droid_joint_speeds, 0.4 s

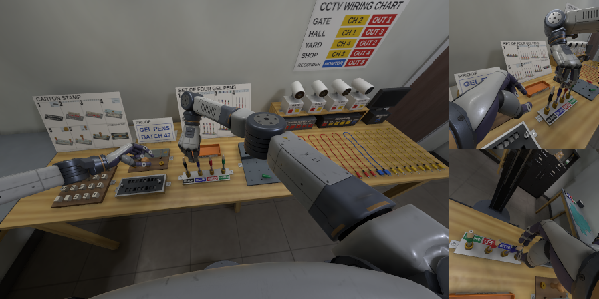R joints 80 -11 -90 30 114 -104 -123, 544 62 154, 0 0 -100, -97 26 0, 19, tips 15 30 124, 24 64 126, 7 64 126, -10 40 66, -21 39 59. L joints 94 71 -127 100 21 23 99, 534 249 175, 3 -73 -68, -92 24 -30, 10, tips 15 -29 124, 15 -64 125, 7 -44 74, -10 -40 66, -21 -39 60. Torso joints 727. Base. Head -7 49. Camera 128 -9 656, 66 -8 -75, -12 -99 0

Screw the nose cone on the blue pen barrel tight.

[-0.05, -0.03, -0.01, -0.08, -0.04, 0.02, -0.06, 0.80, 0.000, 0.000, 0.000, 0.000, 0.000, 0.000, 0.000, 0.000, 0.000, 0.000, 0.000, 0.000, 0.000, 0.000, 0.000, 0.00, 0.00, 0.00, 0.00, 0.00, 0.00, 0.00, 0.89, 0.000, 0.000, 0.000, 0.000, 0.000, 0.000, 0.000, 0.000, 0.000, 0.000, 0.000, 0.000, 0.000, 0.000, 0.000, 0.000, 0.000, 0.000, 0.000, 0.00, 0.00]
